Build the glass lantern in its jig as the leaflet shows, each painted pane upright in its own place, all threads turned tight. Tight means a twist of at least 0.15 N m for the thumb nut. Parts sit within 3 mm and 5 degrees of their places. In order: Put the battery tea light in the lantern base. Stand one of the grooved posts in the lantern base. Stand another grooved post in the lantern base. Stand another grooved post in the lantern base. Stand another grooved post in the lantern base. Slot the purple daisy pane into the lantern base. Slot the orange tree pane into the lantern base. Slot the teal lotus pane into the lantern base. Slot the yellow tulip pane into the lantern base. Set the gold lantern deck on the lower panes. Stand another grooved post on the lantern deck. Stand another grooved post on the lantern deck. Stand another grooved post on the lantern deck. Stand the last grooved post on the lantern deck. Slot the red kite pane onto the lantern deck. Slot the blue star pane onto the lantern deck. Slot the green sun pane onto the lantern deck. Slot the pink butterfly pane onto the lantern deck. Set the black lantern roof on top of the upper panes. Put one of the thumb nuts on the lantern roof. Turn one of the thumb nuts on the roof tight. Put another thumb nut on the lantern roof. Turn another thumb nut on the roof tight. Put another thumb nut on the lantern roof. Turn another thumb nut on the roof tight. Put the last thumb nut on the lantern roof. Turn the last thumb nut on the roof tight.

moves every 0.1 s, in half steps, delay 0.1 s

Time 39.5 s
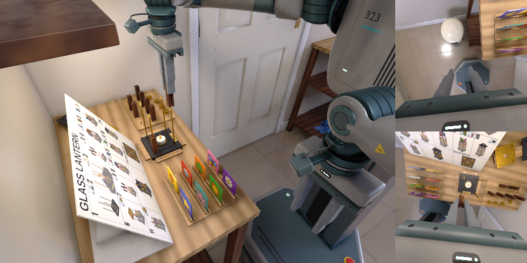C541 R478596407500600500450500586017e497543488 L556615312500600500450500586046e589543235

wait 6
R502500500
R502504500
R504508500500502500500
R504510500
R504508500
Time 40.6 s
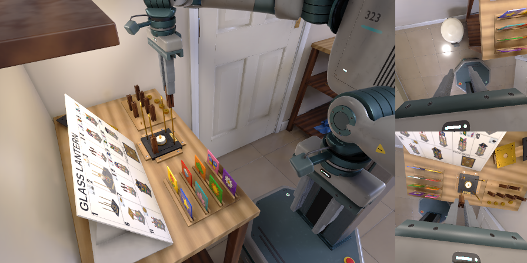C541 R478597407500600500450500587017e497544488 L556615312500600500450500586046e589543235

hold
hold
R502500498
hold
hold
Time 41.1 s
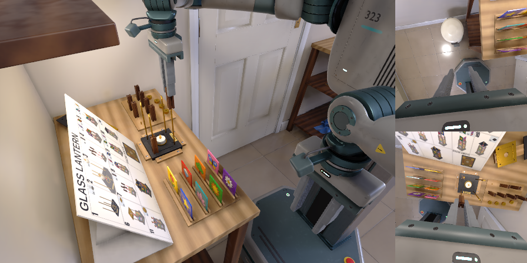C541 R478598407500600500451500587017e497544488 L556615312500600500450500586046e589543235

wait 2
R504522500
R504548500
R502578500
R502596500
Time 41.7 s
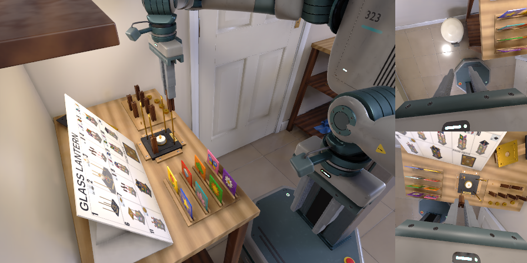C541 R478603407501600500451500587017e497547489 L556615312500600500450500586046e589543235

R502606500
R502612500
R502612500e504542496
R504608500
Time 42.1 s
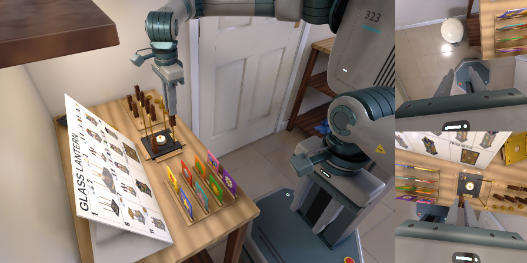C541 R478618407501600500451500587017e498553489 L556615312500600500450500586046e589543235

R504592500
R504574500
R502550500500500500500
R502532500
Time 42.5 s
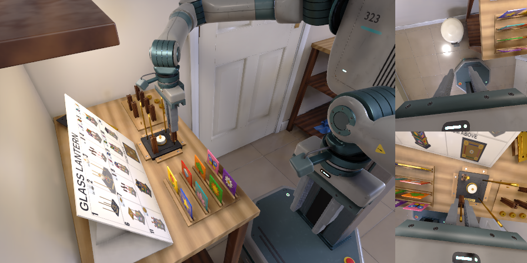C541 R478636407501600500451500587017e499560489 L556615312500600500450500586046e589543234

hold
R502506498
hold
hold
R502500498498500500519
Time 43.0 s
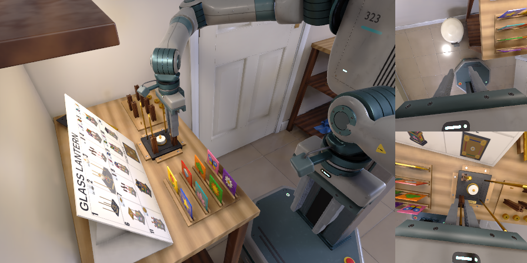C541 R478639407501600500450500587017e499561488 L556615312500600500450500586046e589543234

hold
hold
R502496500500500500500
hold
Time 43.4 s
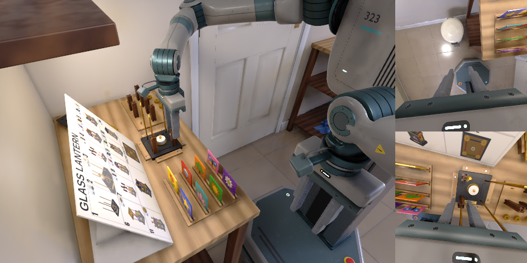C541 R478640407501600500450501587036e499561488 L556615312500600500450500586046e589543234

hold
hold
R502476500
R502450500
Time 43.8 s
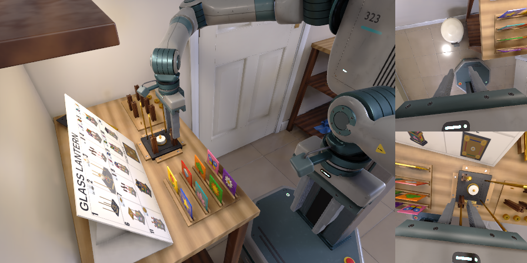C541 R478639407501600500450501587036e499561488 L556615312500600500450500586046e589543234

R502416500
R504392500
R504374498
R502372504e492446501
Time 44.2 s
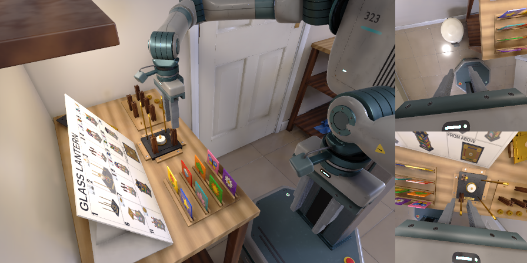C541 R478623407501600500451501587036e498555489 L556615312500600500450500586046e589543234

R488388525
R470412552
R451446578
R440474599
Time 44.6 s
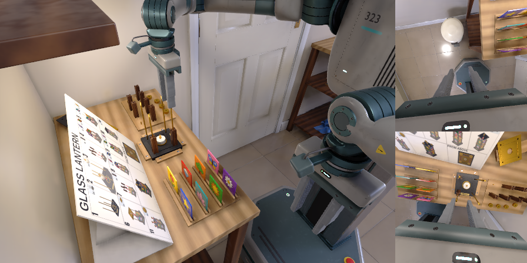C541 R474607413501600500450501587036e500548494 L556615312500600500450500586046e589543234

R433498609
R433514611502500502500
R435536603
R442558594
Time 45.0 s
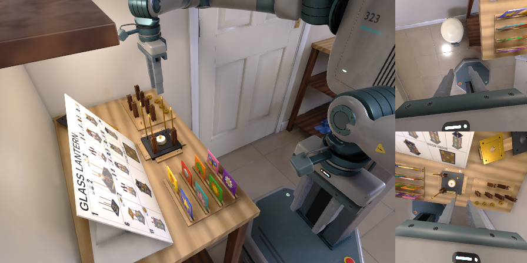C541 R463609432501600500450501587036e507547503 L556615312500600500450500586046e589543234

R451576580
R458582567e517512517
R472580548
R483572531
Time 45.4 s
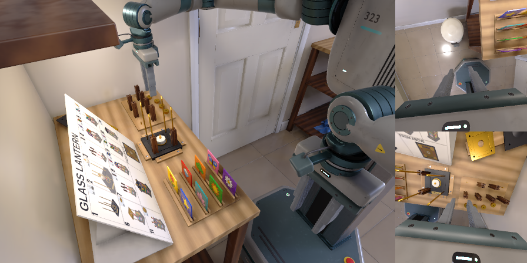C541 R455622444501600500450501587036e511549507 L556615312500600500450501586046e589543234

R493560515
R498548506
R502532502
hold
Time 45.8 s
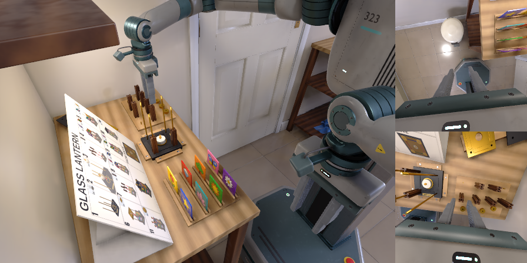C541 R454631446501600500450500587036e511552507 L556615312500600500450500586046e589543234

hold
hold
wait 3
R502516498
R502536500500498502500
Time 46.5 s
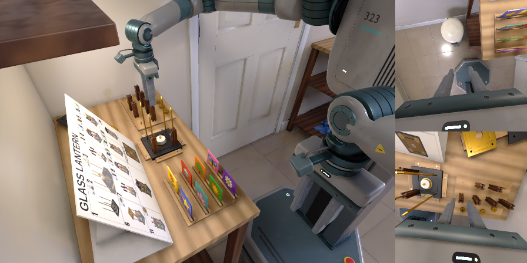C541 R454632446500600500450500587036e511552507 L556615312500600500450501586046e589543234

R502548500
R502544500
R502528498500500500500
R502512498
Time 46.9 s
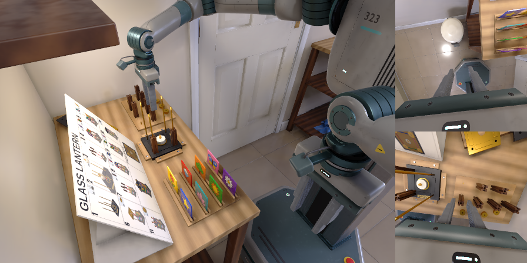C541 R454640446500600500450500586036e511554506 L556615312500600500450501586046e589543234

hold
hold
R504498500500500500474
hold
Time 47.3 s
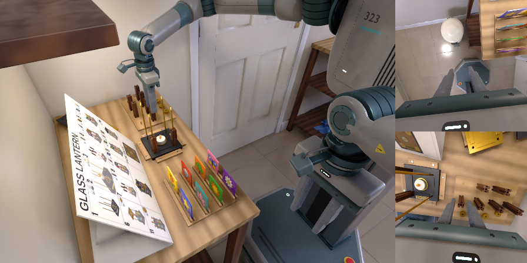C541 R454641446500600500450500586036e511555506 L556615312500600500450500586046e589543234

hold
R502498498
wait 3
R502472498
R502446498
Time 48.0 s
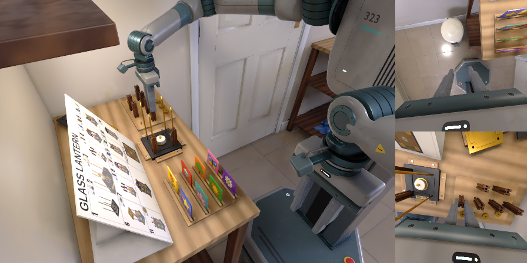C541 R454641446500600500450500586017e511555506 L556615312500600500450501586046e589543234

R502408498
R502382496
R503368484e492460497
R502362470
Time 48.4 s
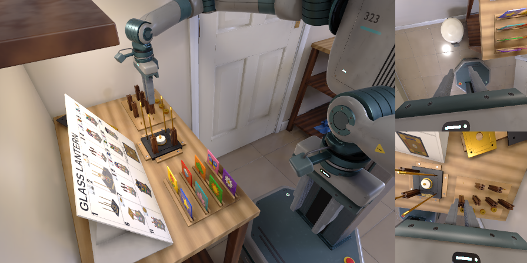C541 R454626445500600500450500586017e511550508 L556615312500600500450501586046e589543234

R502368452
R501374434
R501382418
R500392408
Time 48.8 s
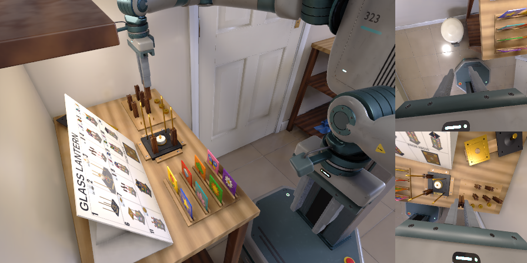C541 R453605437500600500450500587017e506544502 L556615312500600500450501586046e589543234

R500420398
R499450394
R499480410
R500500432
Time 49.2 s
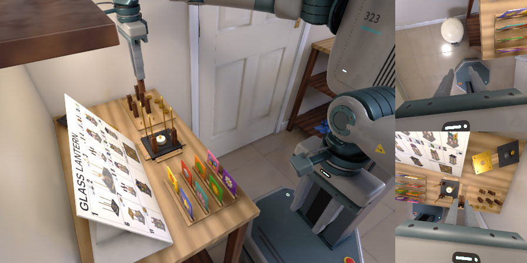C541 R453592420500600500450500587017e497542489 L556615312500600500450501586046e589543235

R501514462
R503520482
hold
hold
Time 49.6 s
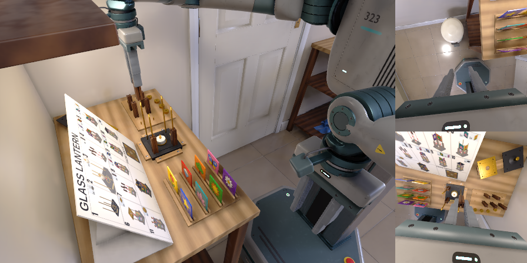C541 R452594414500600500450500586017e495543485 L556615312500600500450500586046e589543235

R502500500
hold
hold
hold
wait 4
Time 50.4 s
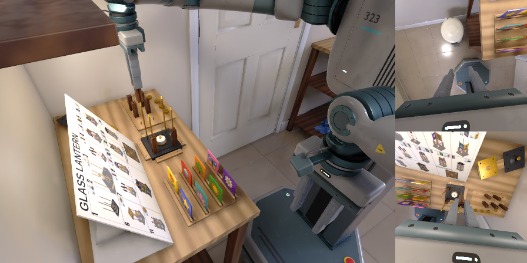C541 R452595414500600500450500586017e495544486 L556615312500600500450500586046e589543234

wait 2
R502500498
R502504498
R504510498
R504512498
R504510498
hold
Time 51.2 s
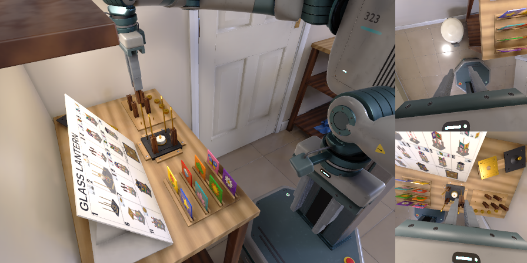C541 R452597414500600500450500586017e495545486 L556615312500600500450500586046e589543234

hold
R502498500
hold
hold
R502522500e500502500
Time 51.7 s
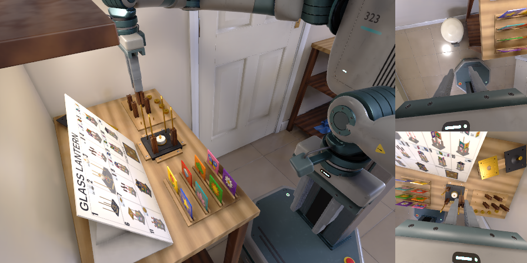C541 R452598414500600500450500586017e495545486 L556615312500600500450500586046e589543234

R502548500
R502578500500500502500
R502596498
R502608498
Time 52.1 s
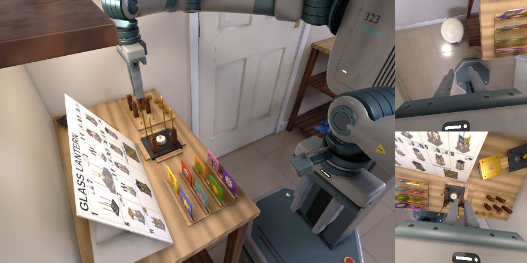C541 R452606414500600500450500587017e495546486 L556615312500600500450500586046e589543234

R502612498500500502500
R502612498
R502608500
R502594500
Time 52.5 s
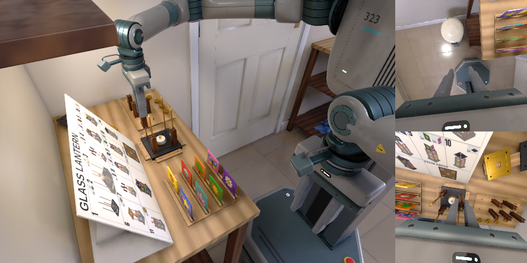C541 R452628414500600500450499587017e497556486 L556615312500600500450500586046e589543234

R502574500
R502550498500500504500e499518490
R502530498e499506494
R502516498e497504492
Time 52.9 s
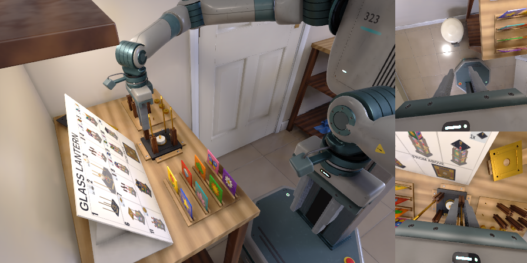C541 R452638414498600500450499587017e497560486 L556615312500600500450500586046e589543234

hold
hold
R502498500
hold
hold
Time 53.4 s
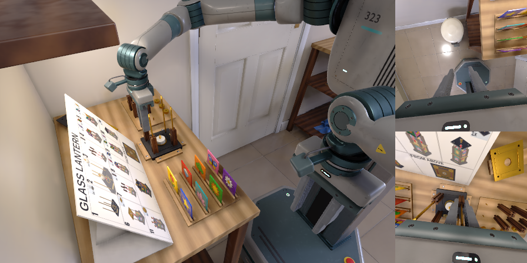C541 R452639414498600500450499587017e497560486 L556615312500600500450500586046e589543234

hold
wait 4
R502498500500500500519
hold
hold
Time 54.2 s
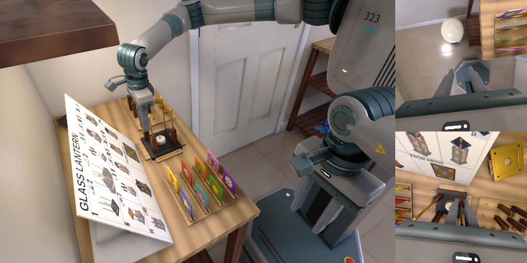C541 R452639414498600500450499587026e497560486 L556615312500600500450500586046e589543234

hold
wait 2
R502474498
R502448498
R502412498
